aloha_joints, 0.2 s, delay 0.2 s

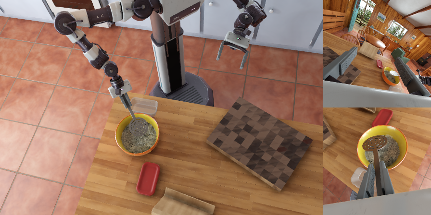R joints 51 111 -106 132 5 -24 -94, 318 -481 190, 64 -5 -76, -7 -100 0, 15. L joints 30 29 -18 137 -50 -31 -91, 502 4 429, 63 -78 -7, -74 -62 25, 104. Torso joints 932. Camera 1129 -603 1679, -43 16 -89, 51 85 -9
[0.515, 0.505, -0.317, 2.394, -0.874, -0.542, -1.595, 1.00, 0.888, 1.934, -1.845, 2.308, 0.084, -0.427, -1.649, 0.14, 0.932]

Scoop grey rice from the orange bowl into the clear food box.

[0.516, 0.504, -0.318, 2.391, -0.873, -0.542, -1.597, 1.00, 0.849, 2.040, -1.905, 2.240, 0.128, -0.201, -1.748, 0.00, 0.933]
